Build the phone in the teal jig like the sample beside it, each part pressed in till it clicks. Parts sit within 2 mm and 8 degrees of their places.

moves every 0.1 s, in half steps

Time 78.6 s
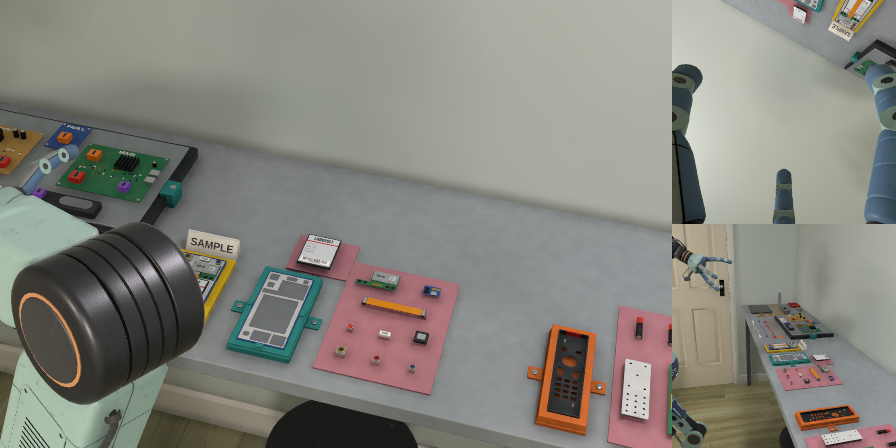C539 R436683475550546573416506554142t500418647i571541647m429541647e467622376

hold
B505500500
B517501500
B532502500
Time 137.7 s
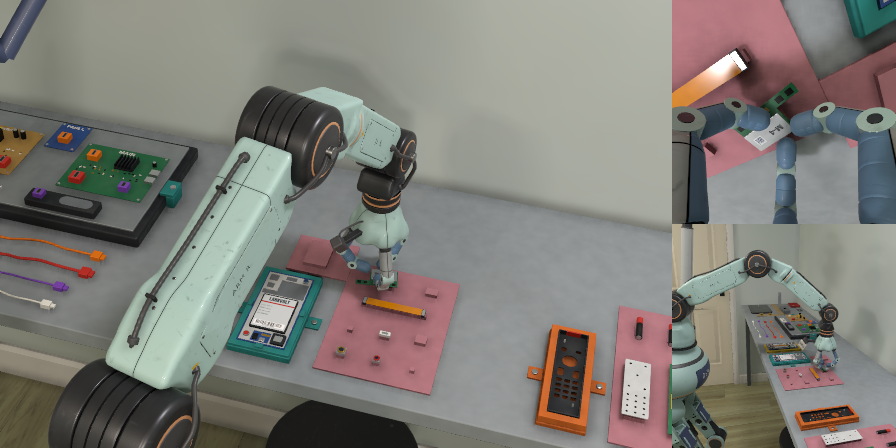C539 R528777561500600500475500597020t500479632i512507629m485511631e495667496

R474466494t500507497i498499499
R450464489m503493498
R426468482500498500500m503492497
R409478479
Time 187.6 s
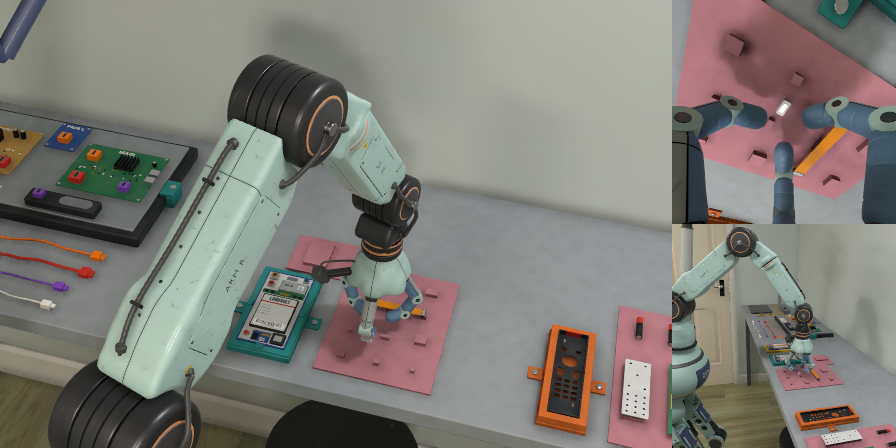C539 R527776531500600500529500596032t500476633i521512632m479512633e495648482

R494522499i496498500m504498500
R494520499500502500500t500500499i499499499m502499499
R496514501t500502499i496497498m504498498
R500508500t500499500i499499500m501499500
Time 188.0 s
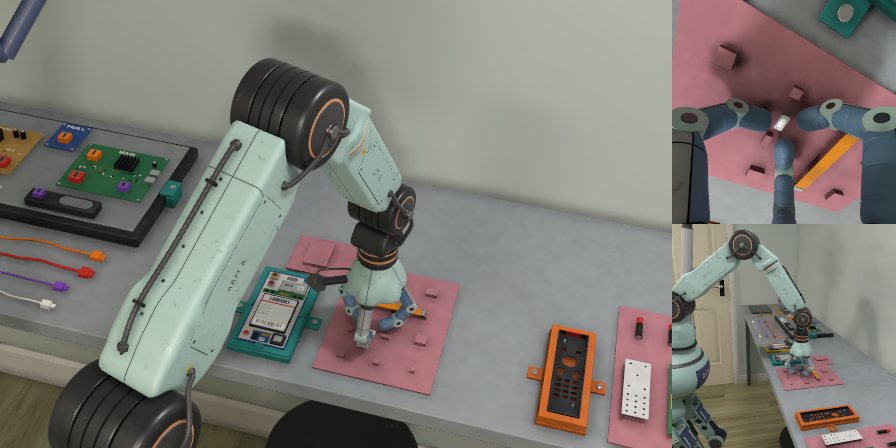C539 R526780531500600500530501596024t500480632i517510632m483510632e495650483

Rt500502499i496498498m503498498
Rt500499501i501501501m499501501
Rt500502499i498499499m502499499
Rt500499500i501501501m499501501
Rt500504500i497498501m503498501
Rt500504501
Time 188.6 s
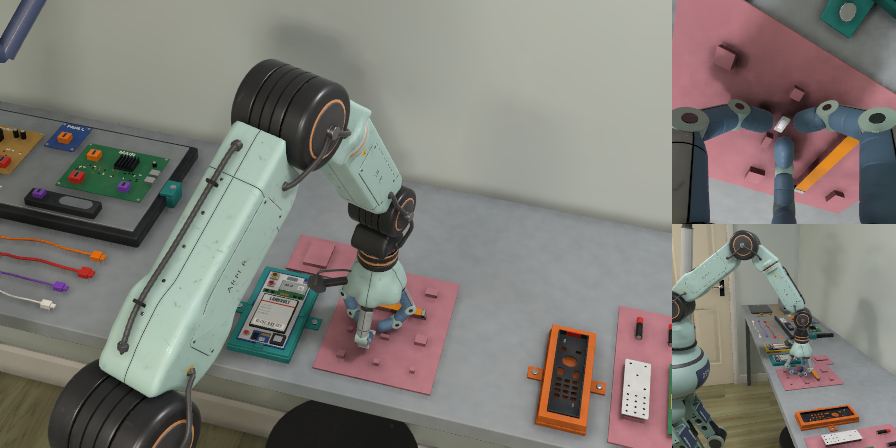C539 R526781531500600500530500596019t500482632i515509632m485509632e496650483

Ri497498501m503498501
Rt500504500i496498500m504498500
Rt500502500i499499500m501499500
Rt500506496i491495494m509495494
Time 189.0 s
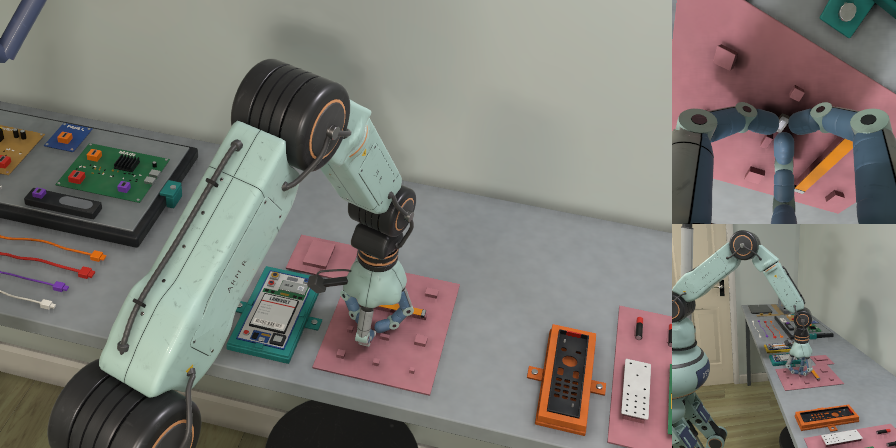C539 R526781531500600500530500596011t500487632i512507632m488507633e496650483

Rt500502500i498499500m502499500
Rt500508495i489493492m512493492
Rt500515489i480489482m520488482
Rt500517486i477487477m523487477
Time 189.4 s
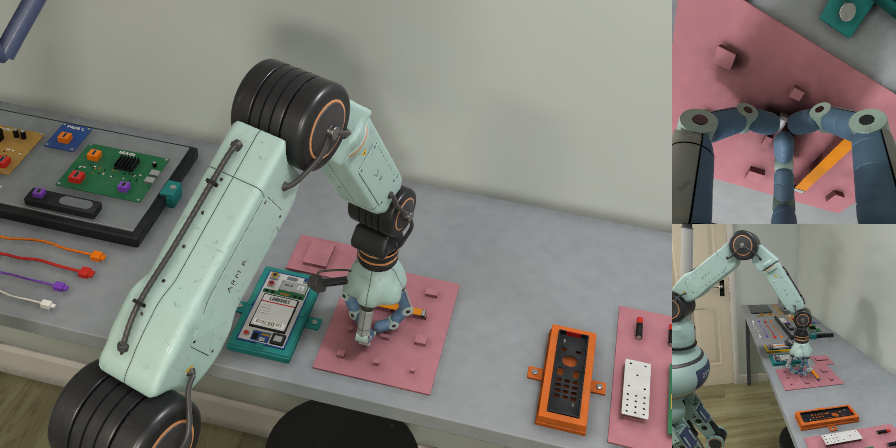C539 R526781531500600500530500596009t500487632i511506632m489506633e495650483

Rt500516488i479488480m521488480
Rt500514489i481489482m519489482
Rt500513490i482490484m518490484
Rt500512491i484491486m517491486
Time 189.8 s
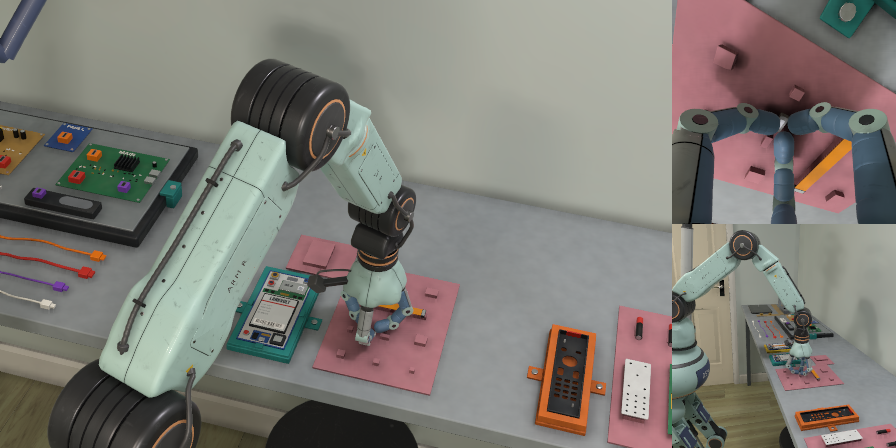C539 R526781531500600500530501596009t500487632i511506632m489506633e495650483

Rt500511492i484491487m516491487
Rt500510492i485492488m515491488
R500496500
R500490500i486492488m514492488
R500482500t500510493i486492489
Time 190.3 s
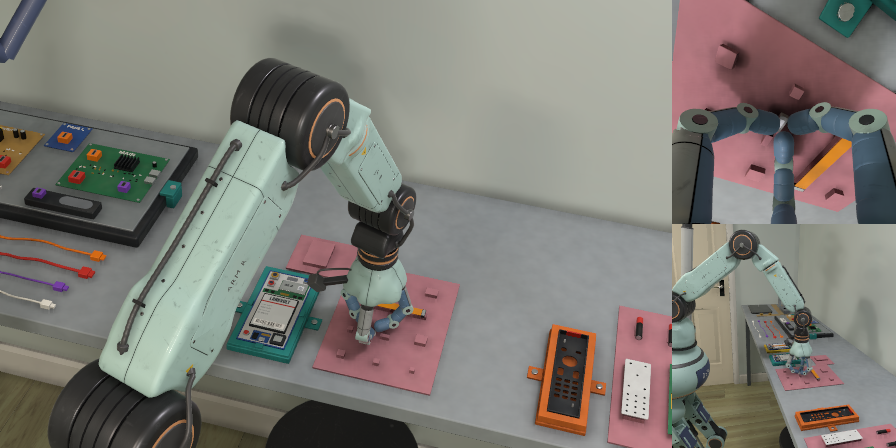C539 R526780531500600500530501596009t500487632i511506632m489506633e495650483

R498476502
R490472508
R479472517
R466474530500498500500m514492489
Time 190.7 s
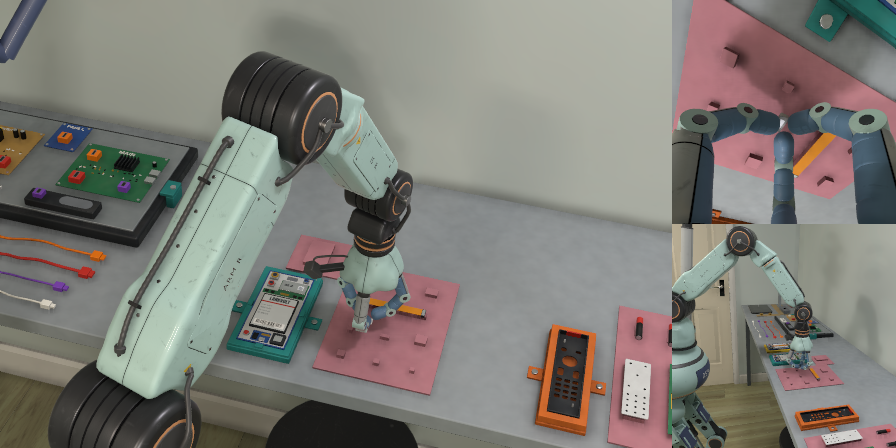C539 R524774532500600500529500596009t500487633i511506632m489506633e493647481

R452478542
R442484550
R437490557500498500500
R433496558
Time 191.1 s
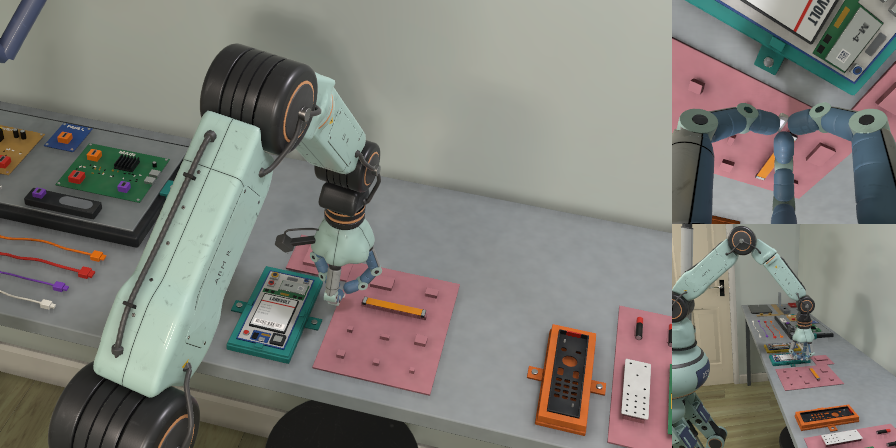C539 R512770543500600499528501596009t500487633i511506632m489506633e486647485

R435500556
R440504552500498500500t500509493i487493489m513493489
R448510544
R462514533500498502500
